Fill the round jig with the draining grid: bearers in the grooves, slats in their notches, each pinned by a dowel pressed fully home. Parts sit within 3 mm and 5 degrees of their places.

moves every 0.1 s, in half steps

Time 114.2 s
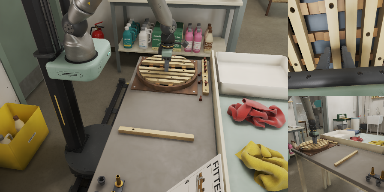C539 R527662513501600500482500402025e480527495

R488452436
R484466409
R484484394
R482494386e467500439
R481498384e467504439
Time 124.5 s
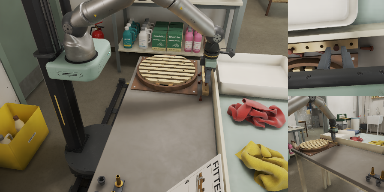C539 R574661484500600500483500401022e498553483

R498498499500500500500
R498500499
hold
R500508500
R498516499
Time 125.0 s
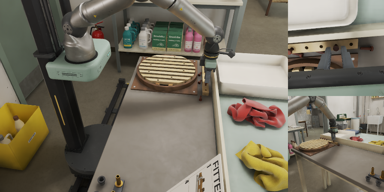C539 R573662484500600500483500401022e497554482

R498518499
R500514500
hold
R500502500
R497500501500500500478
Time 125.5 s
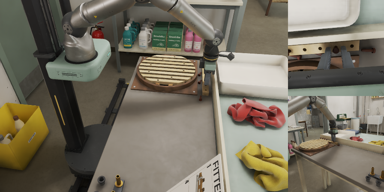C539 R573665484500600500483500401022e498555482

hold
R500500500
hold
hold
hold
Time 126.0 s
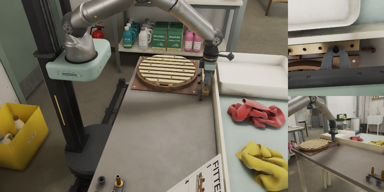C539 R573665484500600500483500401013e498555482

R500496500
R500484500
R498468499
R487446501
R471434503
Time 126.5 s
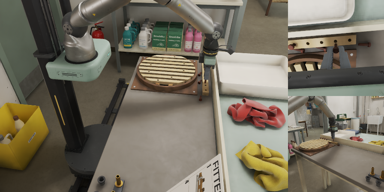C539 R571656484501600500483500401013e495550482

R439444505
R413462507
R397478507
R394490510
R394496510
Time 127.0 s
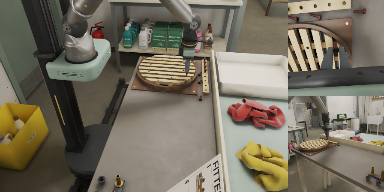C539 R545648486501600500483500401013e479531484

R395500508e445452503
R397502507e446458504
R402504507e450462510
R414508508e459472511
R430510506e471482507
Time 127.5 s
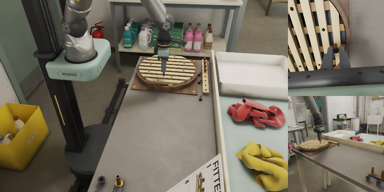C539 R521649488501600500483500401013e465519486

R455514503
R478516502
R491512501
hold
hold
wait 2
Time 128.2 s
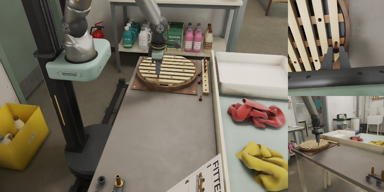C539 R514652489500600500483500401013e464518487

R500508500
R501518498
R501520498
R500518500
R498518499
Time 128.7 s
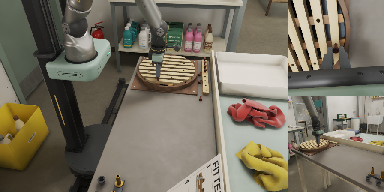C539 R514656489500600500483500401013e466520486

R500522500
R500520500
R500520500
R500522500
R500522500
